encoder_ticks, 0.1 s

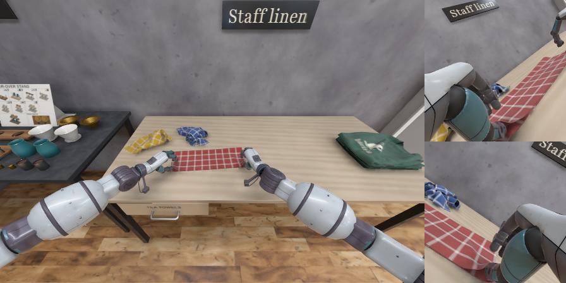R joints 46 47 -48 110 -13 -39 68, 760 -187 841, 57 10 -82, 80 14 58, 24, tips 22 36 153, 30 81 154, 6 80 154. L joints 46 58 -46 105 45 -7 12, 729 224 842, 49 -34 -80, -66 46 -60, 25, tips 22 -35 153, 30 -81 154, 6 -80 154. Torso joints 482. Base. Head 0 40. Camera 200 0 1455, 76 0 -64, 0 -100 0
2576,2588,1503,3296,1895,1600,2823,24,22,36,153,30,81,154,6,80,154,2567,2705,1523,3238,2558,1963,2182,25,22,-35,153,30,-81,154,6,-80,154,482,0,0,2048,2048,2504

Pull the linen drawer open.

2566,2599,1509,3317,1895,1591,2825,35,22,30,153,30,85,154,6,85,155,2548,2718,1540,3255,2555,1963,2188,35,21,-30,153,30,-86,154,6,-86,154,482,0,0,2048,2048,2503
